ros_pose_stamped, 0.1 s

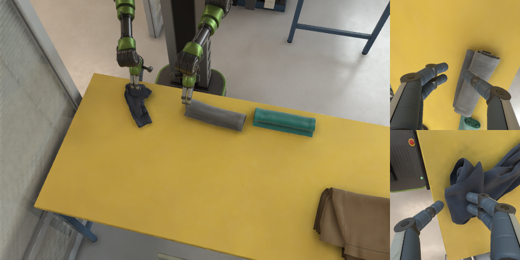R 367 -119 845, 16 0 -99, 99 0 16, 40, tips 0 -29 145, 12 28 147, -12 28 146. L 466 161 942, 37 0 -93, -93 0 -37, 26, tips 0 22 146, 12 -20 147, -12 -21 147. Base. Camera 1323 444 2328, -45 -14 -88, -24 97 -3
right_pose: {position: {x: 0.3668, y: -0.1192, z: 0.8452}, orientation: {x: 0.705, y: 0.705, z: 0.056, w: 0.056}}
right_gripper: {position: 0.0397}
right_thumb: {thumb_x: 0.0000, thumb_y: -0.0288, thumb_z: 0.1453}
right_index: {index_x: 0.0115, index_y: 0.0277, index_z: 0.1465}
right_middle: {middle_x: -0.0115, middle_y: 0.0283, middle_z: 0.1463}
left_pose: {position: {x: 0.4661, y: 0.1609, z: 0.9420}, orientation: {x: -0.693, y: 0.695, z: -0.134, w: 0.135}}
left_gripper: {position: 0.0256}
left_thumb: {thumb_x: 0.0000, thumb_y: 0.0221, thumb_z: 0.1456}
left_index: {index_x: 0.0115, index_y: -0.0204, index_z: 0.1468}
left_middle: {middle_x: -0.0115, middle_y: -0.0208, middle_z: 0.1470}
base: {forward: 0.0000, left: 0.0000, turn_left: 0.000}

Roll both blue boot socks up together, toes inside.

right_pose: {position: {x: 0.3667, y: -0.1189, z: 0.8327}, orientation: {x: 0.705, y: 0.705, z: 0.056, w: 0.056}}
right_gripper: {position: 0.0394}
right_thumb: {thumb_x: 0.0000, thumb_y: -0.0286, thumb_z: 0.1452}
right_index: {index_x: 0.0115, index_y: 0.0275, index_z: 0.1464}
right_middle: {middle_x: -0.0115, middle_y: 0.0284, middle_z: 0.1462}
left_pose: {position: {x: 0.4660, y: 0.1608, z: 0.9421}, orientation: {x: -0.693, y: 0.695, z: -0.134, w: 0.135}}
left_gripper: {position: 0.0255}
left_thumb: {thumb_x: 0.0000, thumb_y: 0.0222, thumb_z: 0.1459}
left_index: {index_x: 0.0115, index_y: -0.0207, index_z: 0.1469}
left_middle: {middle_x: -0.0115, middle_y: -0.0205, middle_z: 0.1470}
base: {forward: -0.0001, left: 0.0000, turn_left: 0.000}
